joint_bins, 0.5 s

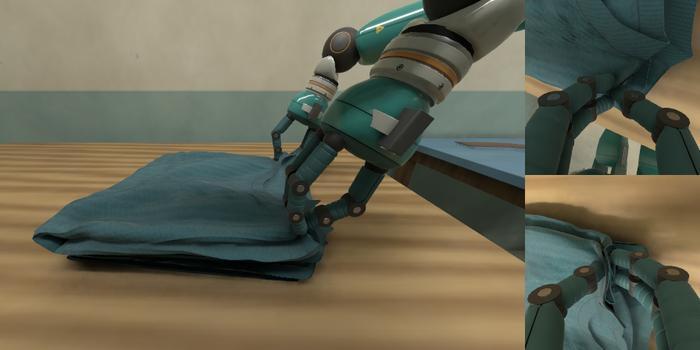R joints 85 79 -68 99 -77 57 -35, 544 -235 64, 16 40 -90, -30 -85 -43, 2, tips 0 -13 147, 12 6 147, -12 6 148. L joints 137 -6 -100 77 -70 88 -6, 323 -144 70, 18 42 -89, -29 -84 -45, 0, tips 0 8 147, 12 -6 148, -12 -5 147. Torso joints 414. Base. Head -22 24. Camera 186 -35 198, 85 -34 -41, -38 -93 0

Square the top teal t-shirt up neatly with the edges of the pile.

125 136 130 134 131 127 125 0 128 128 128 128 128 128 128 128 128 129 125 130 123 129 130 127 0 128 128 128 128 128 128 128 128 128 128 128 128 128 128 128
